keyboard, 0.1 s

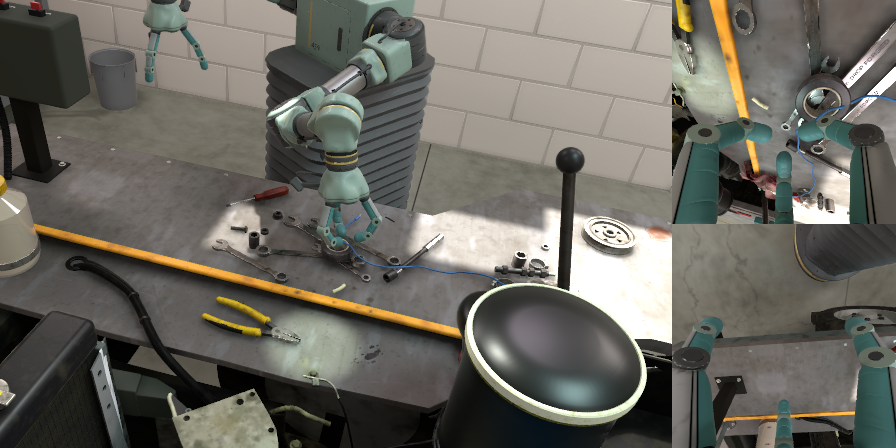R -349 590 1376, 0 100 0, 65 0 -76, 142, tips 0 -82 147, 71 41 147, -71 41 147. L 82 720 909, 14 96 -25, -29 28 92, 31, tips 0 26 133, 20 -11 132, -20 -11 132. Camera 796, 5 60 80, 100 -9 0

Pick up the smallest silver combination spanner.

L> d3 f1 s2 i1 e3 x7
